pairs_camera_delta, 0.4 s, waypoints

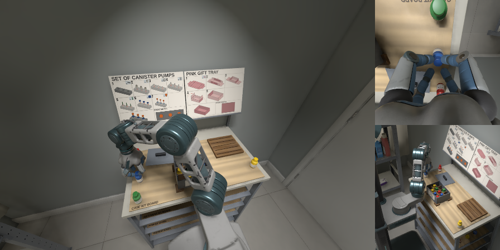R -274 245 672, 0 80 60, -85 -31 42, 30, tips 0 -25 158, 24 0 157, 0 24 157, -25 0 157. Base. Camera 704, 0 -80 -60

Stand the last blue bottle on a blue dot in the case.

position x=-1 y=+12 z=+9 rotation rx=+0.1 ry=-0.1 rz=+0.1 grip=-1 thumb thumb_x=+0 thumb_y=+1 thumb_z=-1 index index_x=+0 index_y=+0 index_z=+0 middle middle_x=+0 middle_y=+0 middle_z=+0 ring ring_x=+0 ring_y=+0 ring_z=+0 | base forward=+0 left=+0 turn_left=+0.0
